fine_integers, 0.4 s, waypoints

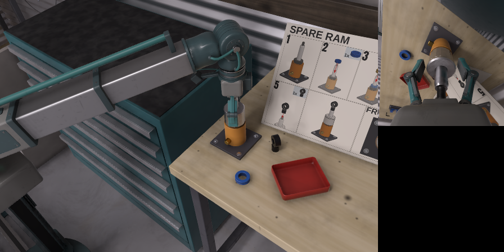R 529 662 995, 0 0 -100, -53 85 0, 74. Base. Camera 960 117 1646, -54 47 -70, 74 66 -13
52901,66206,99533,8627,-30206,-26,7381,0,0,0

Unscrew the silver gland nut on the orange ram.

52902,66206,99557,-6042,-30837,-19,7383,3,0,-2
